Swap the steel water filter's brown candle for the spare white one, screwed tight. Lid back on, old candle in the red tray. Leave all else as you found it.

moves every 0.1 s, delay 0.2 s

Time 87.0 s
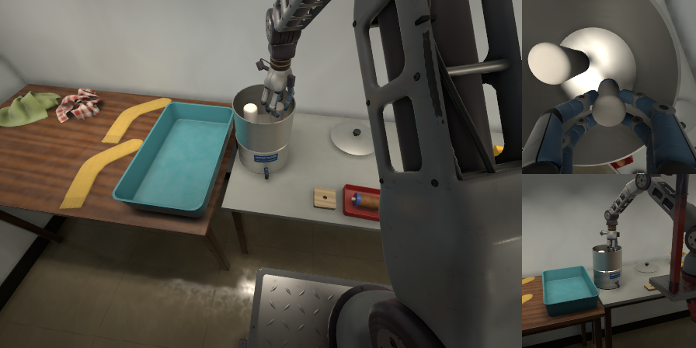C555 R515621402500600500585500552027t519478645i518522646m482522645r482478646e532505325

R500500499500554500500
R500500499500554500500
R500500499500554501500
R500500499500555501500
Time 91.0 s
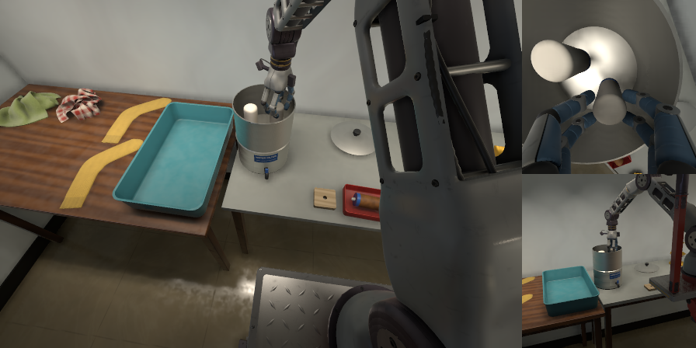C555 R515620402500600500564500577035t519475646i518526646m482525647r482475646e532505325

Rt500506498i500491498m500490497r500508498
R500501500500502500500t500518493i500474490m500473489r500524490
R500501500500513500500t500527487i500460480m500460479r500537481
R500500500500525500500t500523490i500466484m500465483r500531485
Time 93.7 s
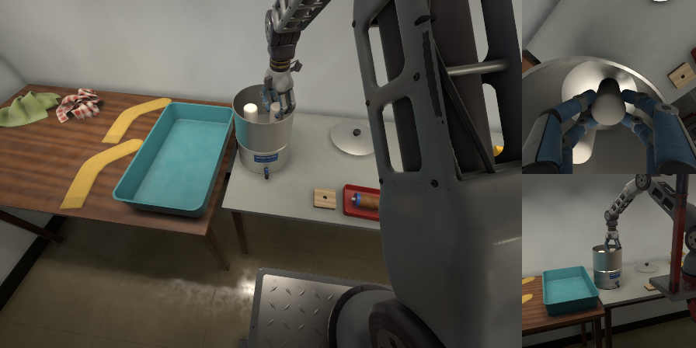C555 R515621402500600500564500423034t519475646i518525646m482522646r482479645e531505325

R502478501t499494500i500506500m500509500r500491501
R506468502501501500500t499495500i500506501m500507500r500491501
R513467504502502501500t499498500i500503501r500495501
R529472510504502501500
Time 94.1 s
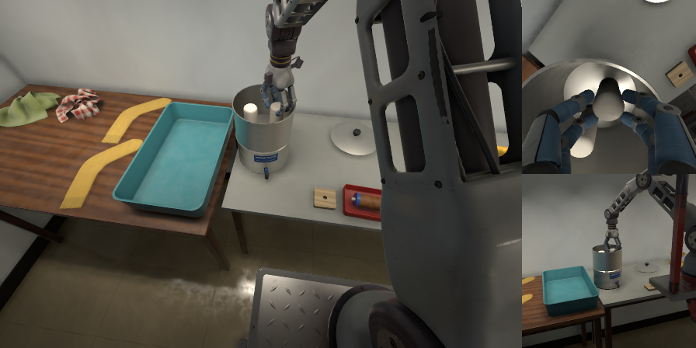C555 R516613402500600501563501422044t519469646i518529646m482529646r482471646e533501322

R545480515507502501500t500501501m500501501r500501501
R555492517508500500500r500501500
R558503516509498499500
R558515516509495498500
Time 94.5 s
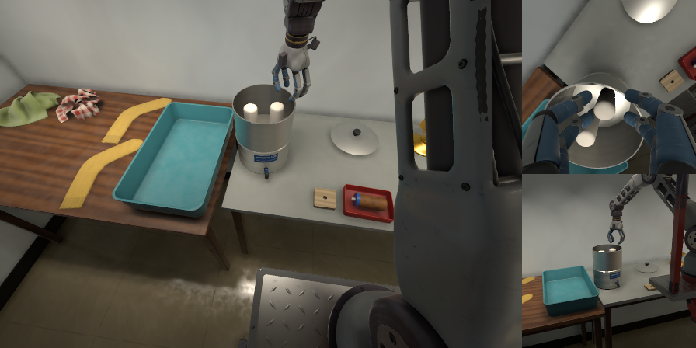C555 R533604408499599510561509421045t518469647i518530646m482531647r482469647e542496319

R556521514509493497500
R553529513508491496500
R551533511508490495500
R550537510508489494500
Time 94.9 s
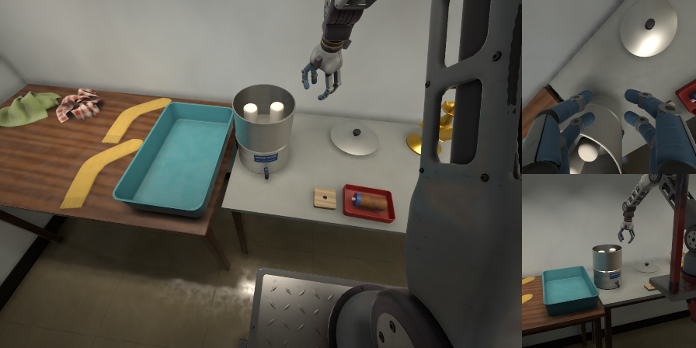C555 R558613415501597522569516430045t518470647i518530646m482531647r482470646e553499322

R549538508508488493500
R547541507508488492500
R546542505508488491500
R546543504508488490500
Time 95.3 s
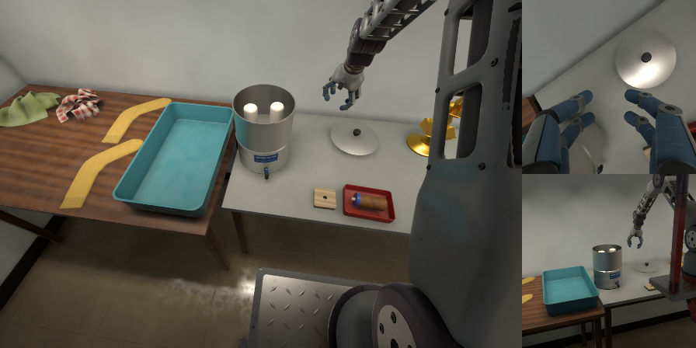C555 R577627418504595532580516442045t518470647i518530646m482531647r482470646e564507327

R545542503508488489500
R541539502508489488500
R535533501507490489500
R526524500505493492500
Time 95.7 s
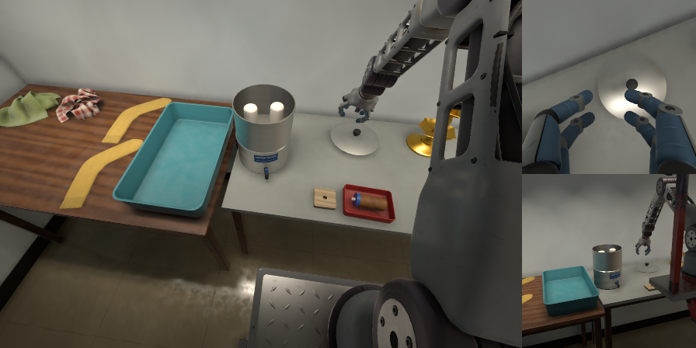C555 R598647420512588545592507461045t518470647i518530646m482531647r482470646e574519333

R517515500504496495500
R510508500502498497500
R506504500501499498500
hold
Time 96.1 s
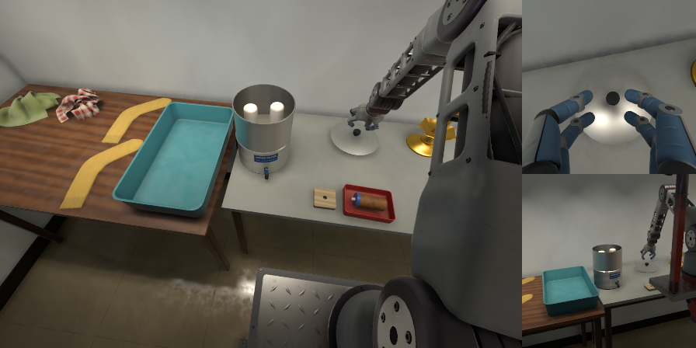C555 R606654420516584551595501469045t518470647i518530646m482531647r482470646e579525334

R501501500
hold
hold
R501507503
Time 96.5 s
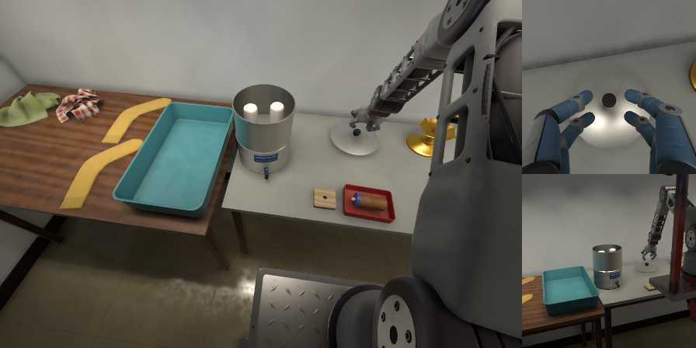C555 R607655420517584552595500469045t518470647i518530646m482531647r482470646e579525334

R502515507
R503519510
R503517510
R502518510
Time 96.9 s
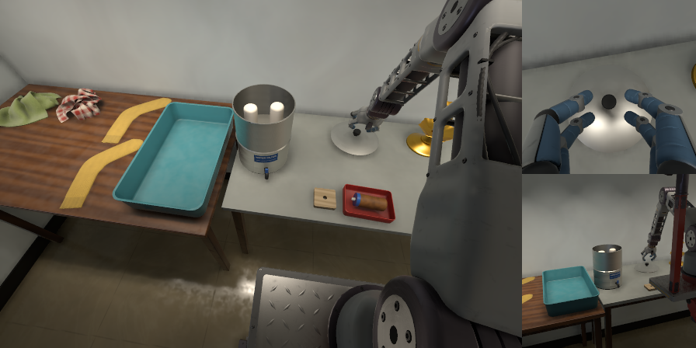C555 R608660423517584551595500469045t518470647i518530646m482531647r482470646e580531337

R502518509
R502515508
R502511506
R501507504
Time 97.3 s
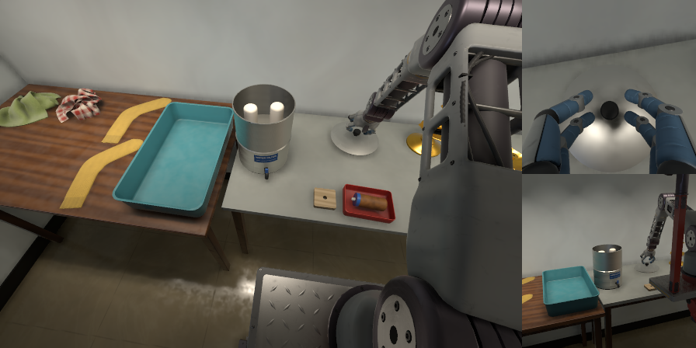C555 R609666426517584551595500469045t518470647i518530646m482531647r482470646e581539339

R500504502500499500500
hold
hold
R500500500
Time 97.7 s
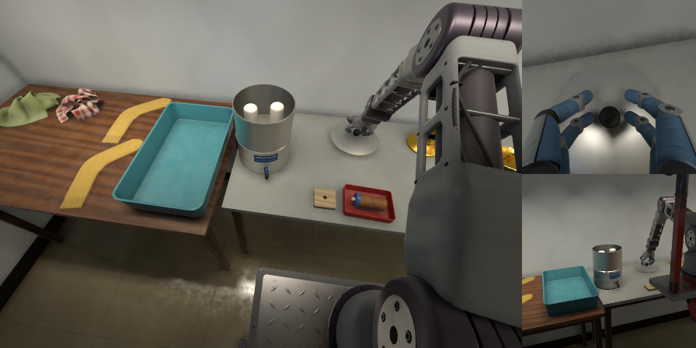C555 R609669428517584551595500469045t518470647i518530646m482531647r482470646e581542340

hold
hold
Rm500490500r500509500
Rm500488500r500511501
Rm500488500r500511501
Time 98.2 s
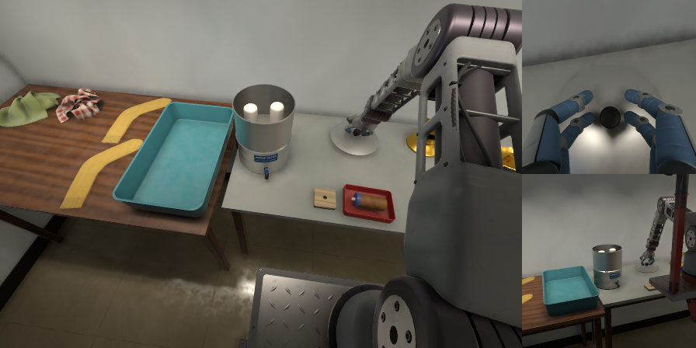C555 R609669428517584551595500469045t518470647i518530646m482530647r482471646e581542340

Rm500487499r500512500
Rm500487498r500513498
Rm500486497r500515497
Rm500486497
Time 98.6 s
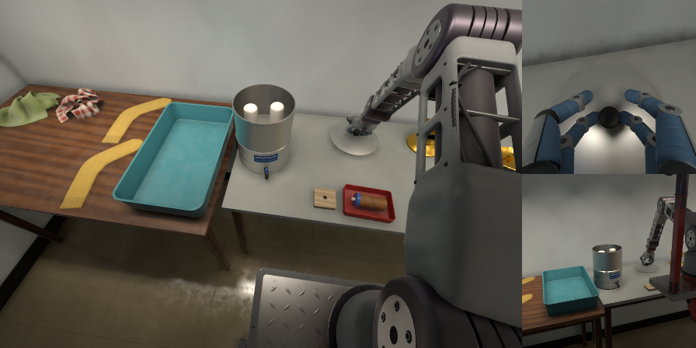C555 R609669428516584551595500469045t518470647i518530646m482521649r482479649e581542340

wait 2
R500489500
R500475501
R501459501501500500500
R501451500
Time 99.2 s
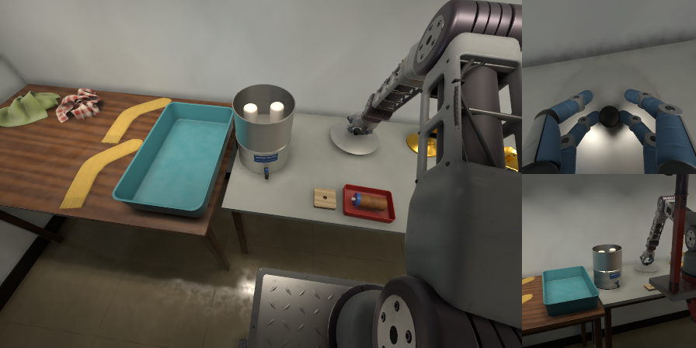C555 R609662428516584552595500469045t518470647i518530646m482522649r482479649e581537339

R501445502
R500444504
R497444505
R493444505499499500500
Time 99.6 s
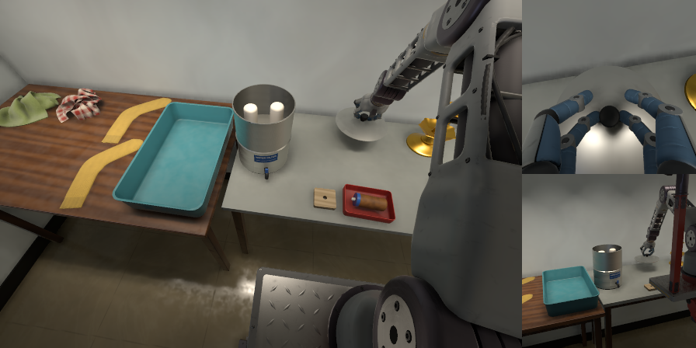C555 R610642429516584552595500469045t518470647i518530646m482522649r482479649e579522333

R488445503499498500500
R484446501500497500500
R477449499500497500500
R472452497500496500500
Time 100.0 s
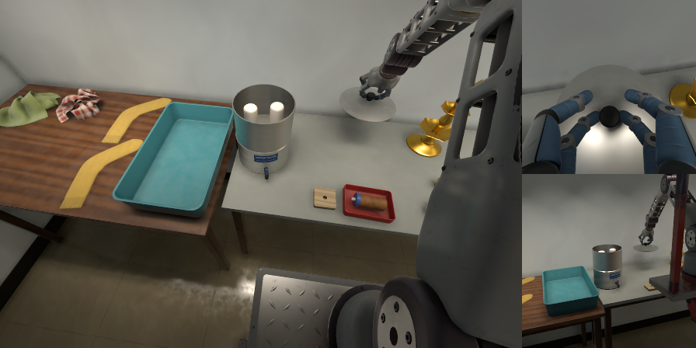C555 R604615430515584552596500473045t518470647i518530646m482522649r482479649e574508325

R465457493500495500500
R461462491500495500500
R456468489500494500500
R453474487500493500500
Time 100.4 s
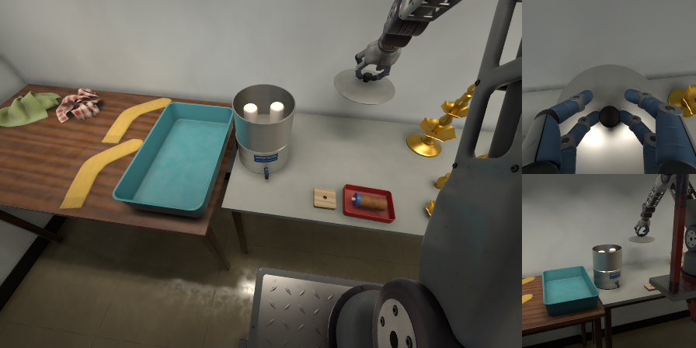C555 R588597428511584554598500479045t518470647i518530646m482522649r482479649e566495317

R451480486500492500500
R449485484499492501500
R448490481499492501500
R448493480500492500500
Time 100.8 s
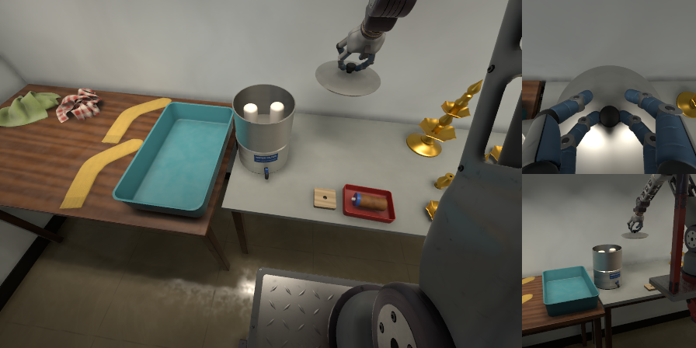C555 R569590422506584554599500489045t518470647i518530646m482522649r482479649e557486308

R448497481500491500500
R448499483500491500500
R451500486499492500500
R457500489499493501500
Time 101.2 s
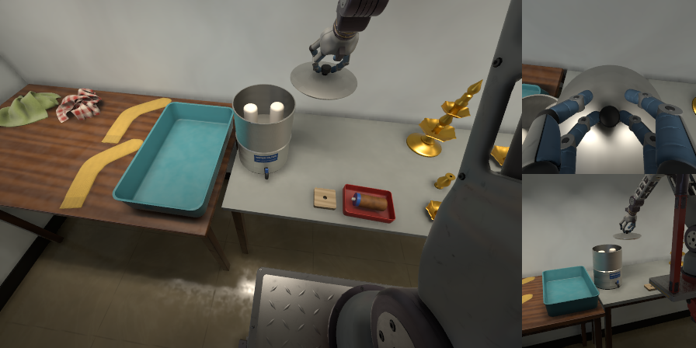C555 R543588413499584555600499504045t518470647i518530646m482522649r482479649e548481302

R469501493500494501500
R480500495500496500500
R488499497500498500500
R493499498
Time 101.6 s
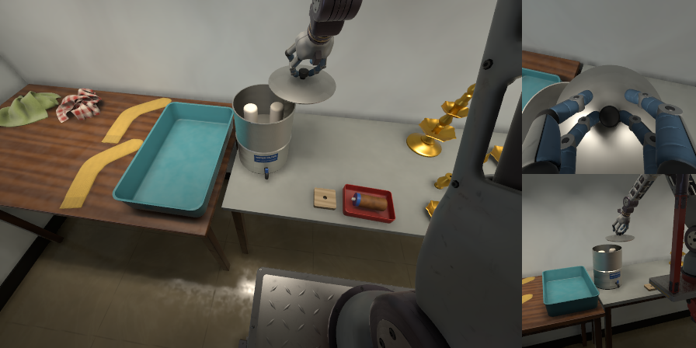C555 R532589410495584554599500510045t518470647i518530646m482522649r482479649e543480300

R497500500500499501500
hold
hold
hold
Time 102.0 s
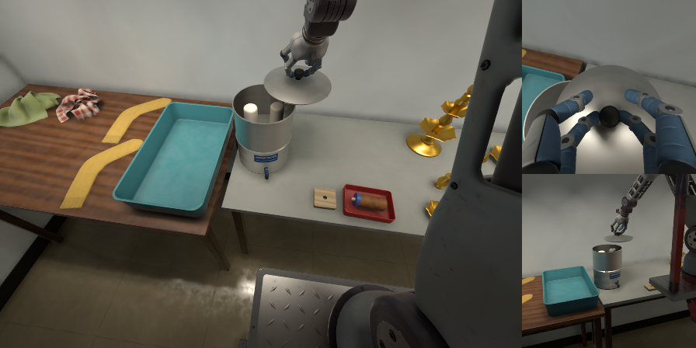C555 R530589410493584554599500512045t518470647i518530646m482522649r482479649e543480300

R489500496500498500500
R476501493500496500500
R464502490500494500500
R459504489499493500500
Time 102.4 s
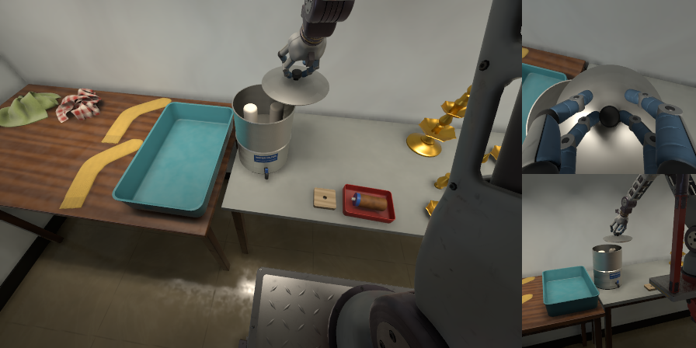C555 R525589409492584554599500515045t518470647i518530646m482522649r482479649e541480299

R456504488500492500500
R458506490500492500500
R470515492500494500500
R485523496
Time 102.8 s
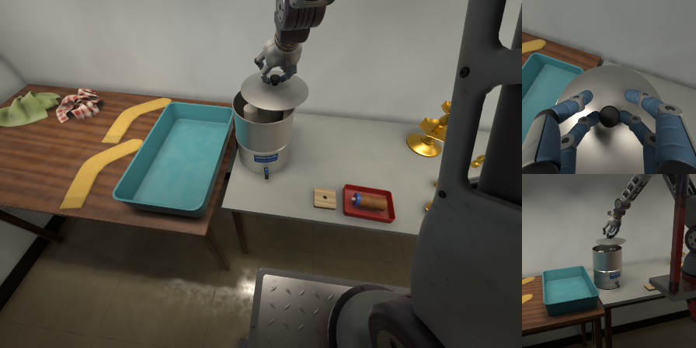C555 R507591404486584553597500526045t518470647i518530646m482522649r482479649e535480298

R495523498
R498517499
R500513500
R500509500
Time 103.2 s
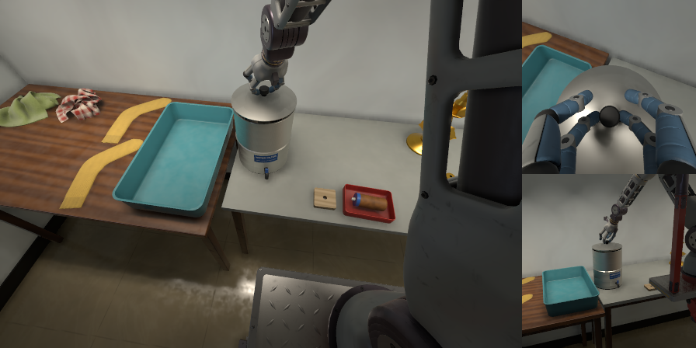C555 R503601403485584552596500528045t518470647i518530646m482522649r482479649e532484302

R500506499
hold
R500503500
hold
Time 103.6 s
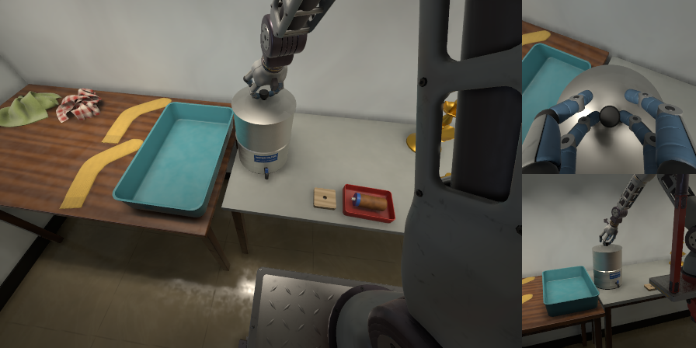C555 R503602403485584552596500528045t518470647i518530646m482522649r482479649e532485304

Rm500489497r500510497
Rm500496499r500504499
R500502499m500501500r500499500
Rt500499500i500501500
R500499499t500498500i500502500m500501500r500499500
R501491496r500499500
R502482492t500496500i500504500m500502500r500497500
R504474487t500494500i500507500m500506499r500494499
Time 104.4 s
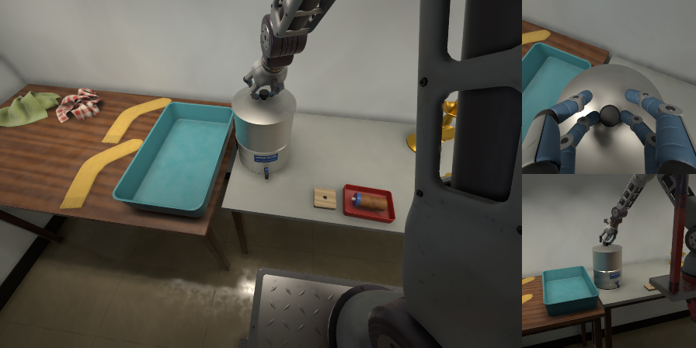C555 R503601402485584552596500528047t518468647i518532646m482524649r482478649e532484302

R505470484t500491500i500510500m500510498r500489498
R506466481t500490500i500511500m500514498r500485498
R507466479t500489500i500512500m500516498r500483498
R507466479t500489500i500512500m500515499r500485499
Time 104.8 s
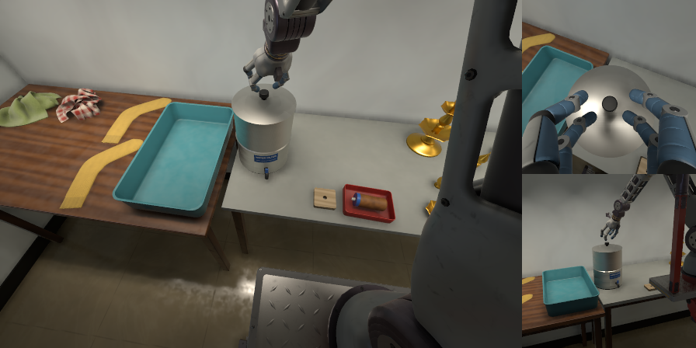C555 R505586394485584553596500528068t518458647i518542647m482535648r482466647e535476291

R506470481t500491500i500510500m500511499r500489499
R504478486t500496500i500505500
R502486491i500501500
R501492495t500502500i500498500
